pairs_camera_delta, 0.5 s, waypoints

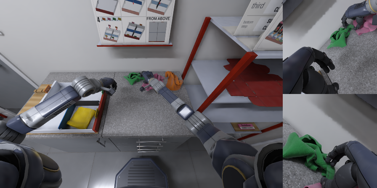R 15 -125 860, -23 9 97, -33 -94 1, 33, tips 15 24 124, 23 72 125, 6 71 125, -10 40 66, -21 39 59. L -181 -19 654, 4 50 87, -26 84 -47, 30, tips 15 -25 124, 24 -69 125, 6 -70 125, -10 -40 66, -22 -39 59. Base. Head 0 52. Camera 635, 0 -61 -79

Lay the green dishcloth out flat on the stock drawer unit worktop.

R: position x=-2 y=+0 z=+7 grip=-15 thumb thumb_x=+0 thumb_y=+6 thumb_z=+0 index index_x=+0 index_y=-6 index_z=+0 middle middle_x=+0 middle_y=-6 middle_z=+0 ring ring_x=+0 ring_y=+0 ring_z=+1 little little_x=+1 little_y=+0 little_z=+0 | L: position x=+0 y=+0 z=+0 grip=+1 thumb thumb_x=+0 thumb_y=+0 thumb_z=+0 index index_x=+0 index_y=+0 index_z=+0 middle middle_x=+0 middle_y=+0 middle_z=+0 ring ring_x=+0 ring_y=+0 ring_z=+0 little little_x=+1 little_y=+1 little_z=+0 | base forward=+0 left=+0 turn_left=+0.0
